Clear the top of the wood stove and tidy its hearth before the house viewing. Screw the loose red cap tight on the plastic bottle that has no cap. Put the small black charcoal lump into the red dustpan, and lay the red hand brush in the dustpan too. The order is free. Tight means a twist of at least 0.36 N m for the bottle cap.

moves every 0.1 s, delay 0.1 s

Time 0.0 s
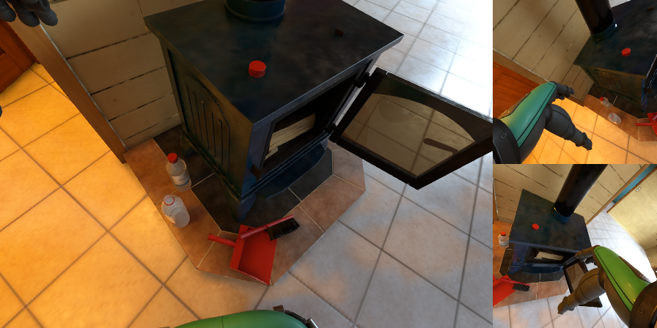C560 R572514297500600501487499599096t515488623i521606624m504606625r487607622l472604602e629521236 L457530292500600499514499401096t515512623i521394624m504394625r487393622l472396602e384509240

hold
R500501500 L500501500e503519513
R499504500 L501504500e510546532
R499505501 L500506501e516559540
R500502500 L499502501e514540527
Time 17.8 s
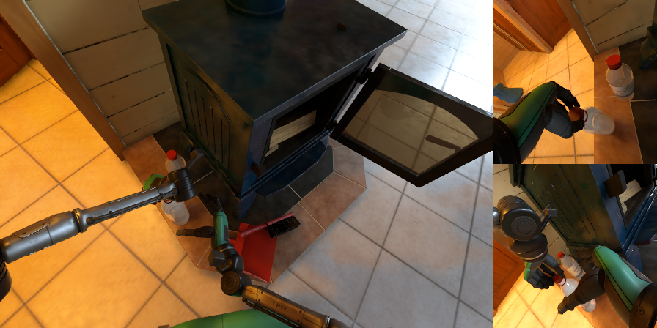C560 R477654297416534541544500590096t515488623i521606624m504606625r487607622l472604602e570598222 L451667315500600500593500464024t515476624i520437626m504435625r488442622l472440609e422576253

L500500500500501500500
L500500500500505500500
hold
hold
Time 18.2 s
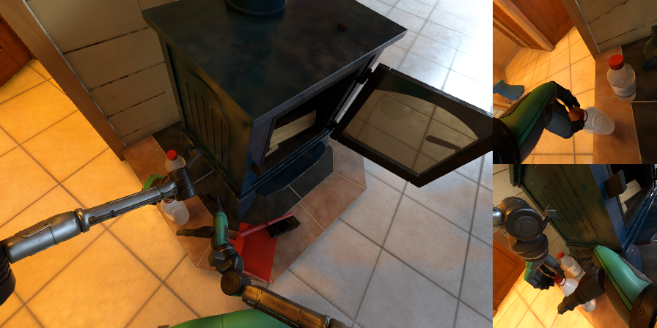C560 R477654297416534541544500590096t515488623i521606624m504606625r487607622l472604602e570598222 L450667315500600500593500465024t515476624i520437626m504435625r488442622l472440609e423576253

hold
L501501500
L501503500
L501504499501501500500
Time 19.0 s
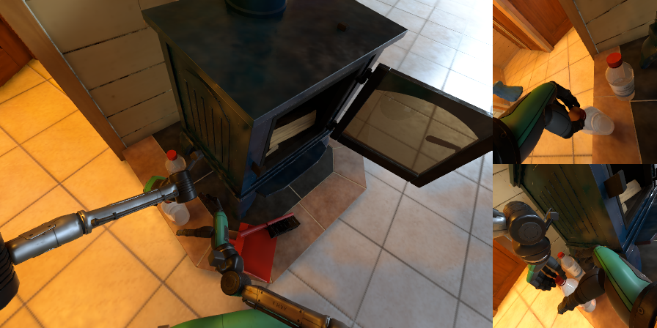C560 R477654297416534541544500590096t515488623i521606624m504606625r487607622l472604602e570598222 L451669315500600500593500464024t515476624i520437626m504435625r488442622l472440609e424577253

L500500500t502470489m501511496
Lt503467488i500519493
hold
hold
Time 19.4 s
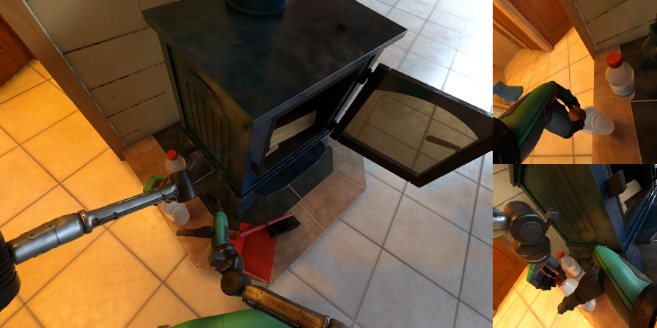C560 R477654297416534541544500590096t515488623i521606624m504606625r487607622l472604602e570598222 L451669315500600500593500464024t515475624i522437626m504435625r488442622l472440609e424577253

hold
hold
Lt503465487i497520492m500512495
Lt503464486i497521491m500513495
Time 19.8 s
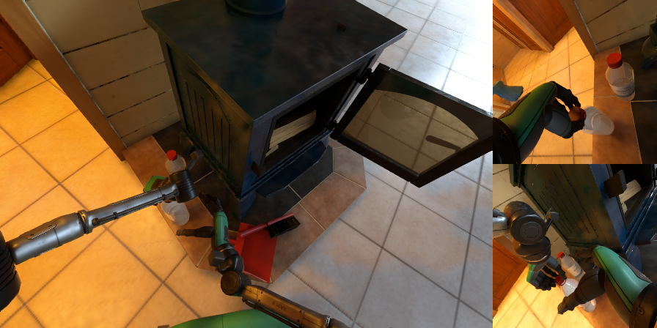C560 R477654297416534541544500590096t515488623i521606624m504606625r487607622l472604602e570598222 L451669316500600500593500464024t515475624i522437626m505435625r488442622l472440609e424577253

L500501499500501500500
L500502499500510500500i500521492
L501502499500523500500t504468488i501519493m501512495
L501501499500531500500t504465486i500520492
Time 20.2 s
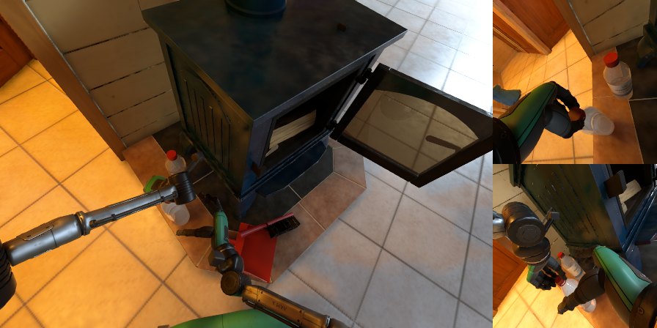C560 R477654297416534541544500590096t515488623i521606624m504606625r487607622l472604602e570598222 L451669316500600500590500456024t515475624i520437626m504435625r488442622l472440609e423577253

L502501498500534500500i499521492m501513495
L502502498500534500500t504465486
L501502497501534500500i500521492
L501502497501535500500
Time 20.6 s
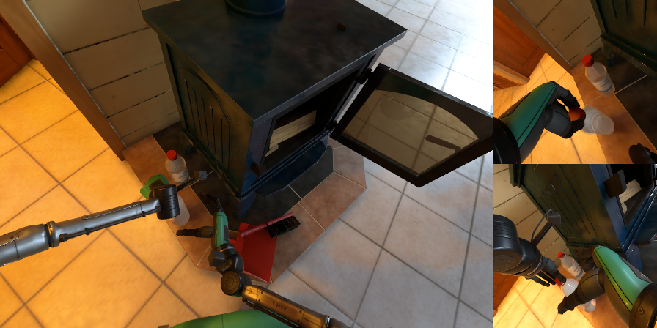C560 R477654297416534541544500590096t515488623i521606624m504606625r487607622l472604602e570598222 L451669315499600500561501421024t516475624i520437626m504435625r488442622l472440609e414574250

L501501497500535500500
L501502497500535500500
L500502497500534499500
L500502497500534499500
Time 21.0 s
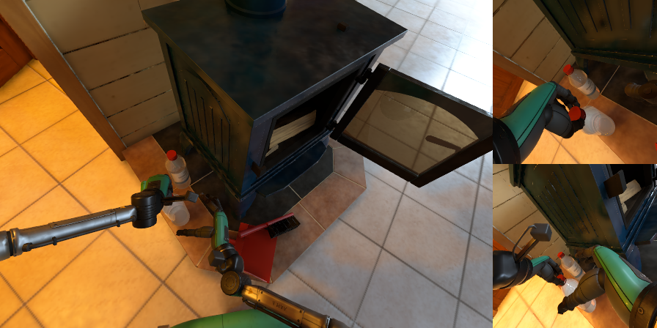C560 R477654297416534541544500590096t515488623i521606624m504606625r487607622l472604602e570598222 L452669315499600501517501402024t516475624i521437626m504435625r488442622l472440609e405569247

L500502497500534500500
L499502497500535500500
L499502496500534500500
L498502497500525500500t502465486
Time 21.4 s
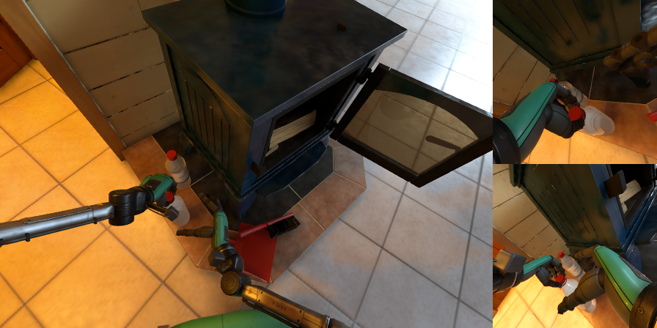C560 R477654297416534541544500590096t515488623i521606624m504606625r487607622l472604602e570598222 L452669314500600501470501404024t516475624i521437626m504435625r488442622l472440609e401564248

hold
hold
hold
L499494500500498500500
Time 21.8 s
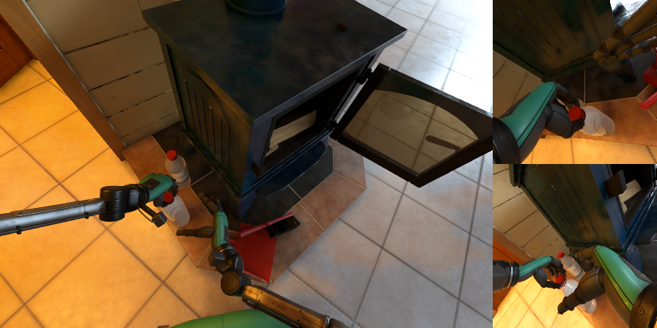C560 R477654297416534541544500590096t515488623i521606624m504606625r487607622l472604602e570598222 L452669314500600501456501410024t516475624i521437626m504435625r488442622l472440609e400560250

L499486500499495500500
L500475500499490500500t502468488i499520493m501513495
L501470499499486500500t502469489i499519493
L502471499500484500500t503466486i499521491m501514494
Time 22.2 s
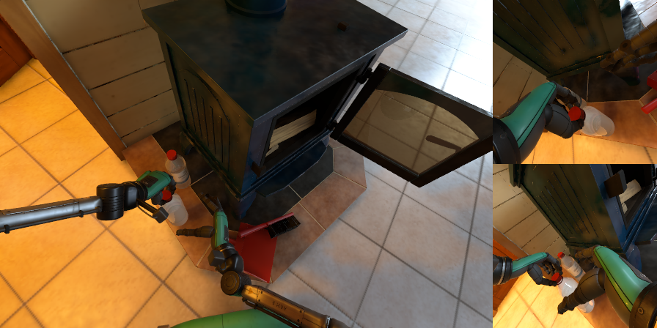C560 R477654297416534541544500590096t515488623i521606624m504606625r487607622l472604602e570598222 L452663313500600500465500406024t514475624i520437626m504434625r488442622l472440609e398558249

L503476498500483500500
L504482497500482500500e498500497
L505485497500481500500i500521492
L505486497500481501500
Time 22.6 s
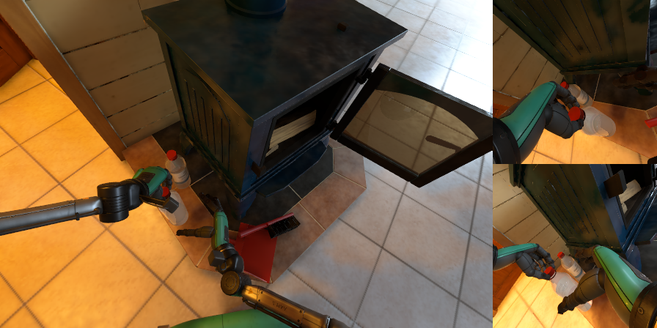C560 R477654297416534541544500590096t515488623i521606624m504606625r487607622l472604602e570598222 L453654312500600500489500401024t514475624i520437625m504434625r488442622l472440609e394556246

L505487496499482501500
L505487496499482500500
L505487497500482500500
L505488496500481500500e507504506
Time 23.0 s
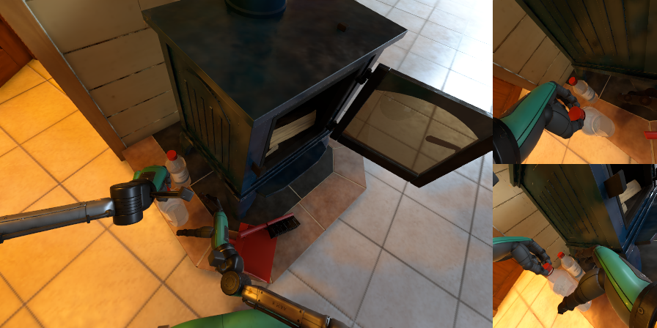C560 R477654297416534541544500590096t515488623i521606624m504606625r487607622l472604602e570598222 L455649311500600500515500401024t514474624i521437626m504434625r488442622l472440609e395558246

L505488496500482500500
L505488497499482500500
L505488497499481500500
L505489496499481501500
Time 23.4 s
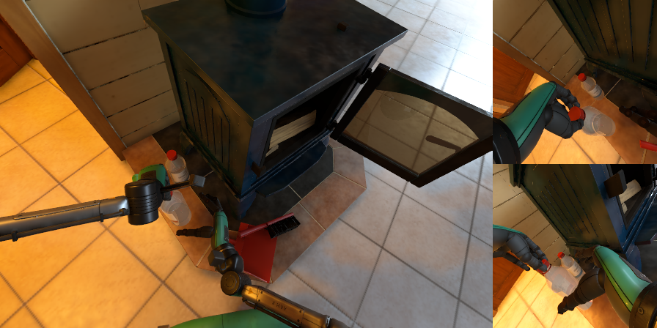C560 R477654297416534541544500590096t515488623i521606624m504606625r487607622l472604602e570598222 L457644310501600500540500408024t514474624i521437626m504434625r488442622l472440609e398560248

L505490495500482501500
L505490496500483500500t505466487e511505508
L505491496500483500500
L505491497500485500500
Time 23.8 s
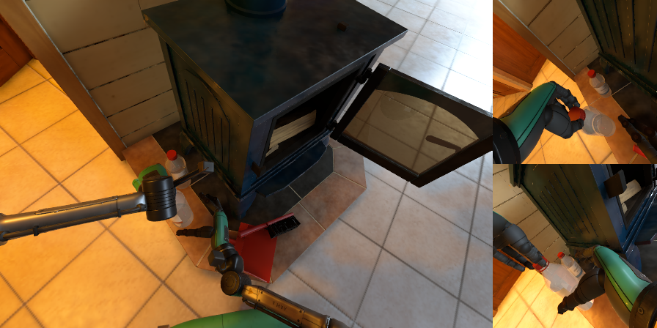C560 R477654297416534541544500590096t515488623i521606624m504606625r487607622l472604602e570598222 L459640308500600500562500422024t514474624i521437626m504434625r488442622l472440609e402563250

L504492497499486500500
L503493498499487501500
L503494498499488501500
L503494498500490500500
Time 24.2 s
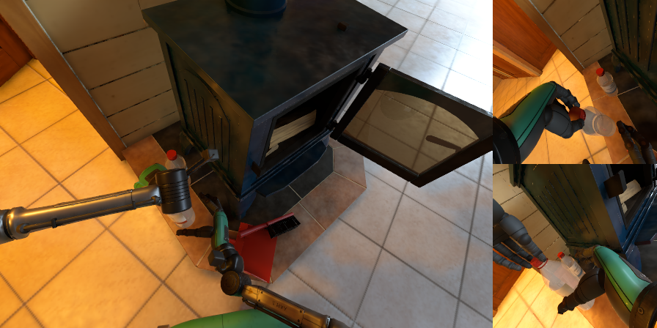C560 R477654297416534541544500590096t515488623i521606624m504606625r487607622l472604602e570598222 L461637307500600500576500435024t515474624i521437626m504434625r488442622l472440609e407565252

L503494497500491500500
L502495498500492500500
L502496498500493500500
L502497499500495500500
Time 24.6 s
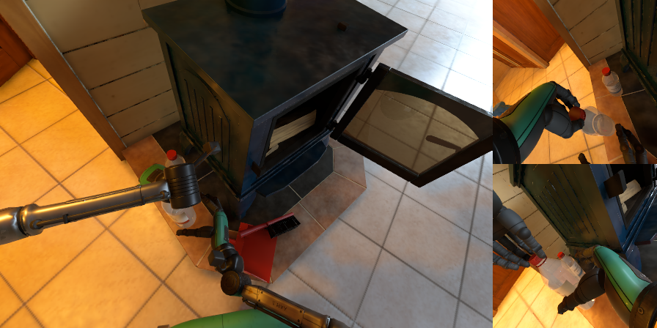C560 R477654297416534541544500590096t515488623i521606624m504606625r487607622l472604602e570598222 L461636306500600500584500445024t515474624i521437626m504434625r488442622l472440609e410567253

L502497499500496500500e503499503
hold
hold
hold
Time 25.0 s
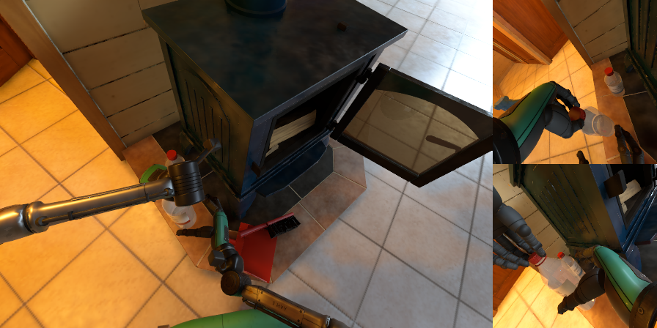C560 R477654297416534541544500590096t515488623i521606624m504606625r487607622l472604602e570598222 L462635305500600500586500449024t515474624i521437626m504434625r488442622l472440609e411567254

R494502506
R488504511
R481506514
R478508513
